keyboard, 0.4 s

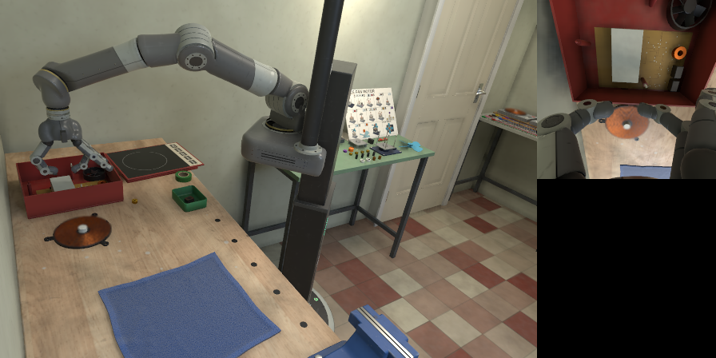R -551 610 1089, 1 100 -3, 83 1 55, 36, tips 0 -32 157, 30 121 161, 0 27 161, -30 122 159. Base. Camera 1615, 5 46 89, 99 -12 0

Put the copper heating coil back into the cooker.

> d54 s72 x4 thumb 0 2 0 middle 0 0 -1 ring 0 2 0
